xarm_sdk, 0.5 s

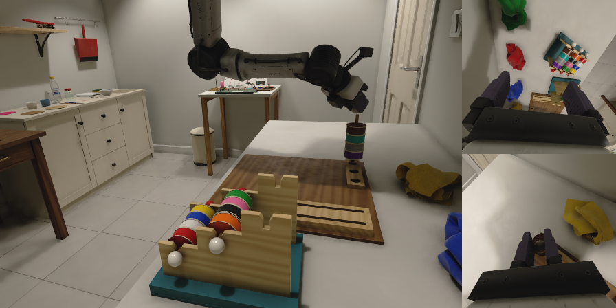R -185 83 195, -54 55 -64, 71 71 0, 20. L 606 136 401, 0 0 -100, 0 -100 0, 94. Base. Camera 654 6 356, -88 -31 -35, -32 95 -6
right.set_servo_cartesian([-185.4, 82.6, 194.7, 179.9, -50.2, 134.9])
right.set_gripper_position(185)
left.set_servo_cartesian([606.2, 135.8, 401.4, -180.0, 0.0, 0.0])
left.set_gripper_position(850)
base.move(0.0, 0.0, 0.0)

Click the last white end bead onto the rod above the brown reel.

right.set_servo_cartesian([-190.4, 87.4, 176.6, 179.9, -50.2, 134.9])
right.set_gripper_position(0)
left.set_servo_cartesian([606.4, 135.5, 401.5, -180.0, 0.0, 0.0])
